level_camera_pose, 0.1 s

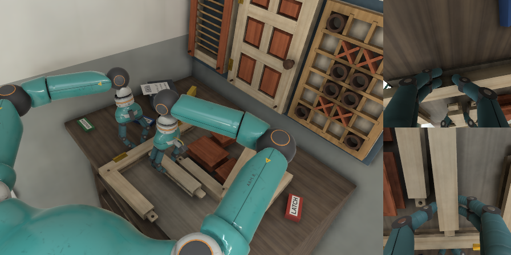R -37 685 628, 1 100 0, -70 0 -71, 32, tips 0 -24 145, 12 25 146, -12 25 146. L -148 708 741, 24 94 -24, 86 -9 50, 18, tips 0 18 145, 12 -17 147, -12 -17 147. Base. Camera 742, 4 65 76, 100 -6 0
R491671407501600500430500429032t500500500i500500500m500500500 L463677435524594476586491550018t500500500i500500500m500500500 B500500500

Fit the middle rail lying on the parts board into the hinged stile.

R489675409501600500430500429018t500532485i500474491m500474491 L463677435524594476586491550019t500501500
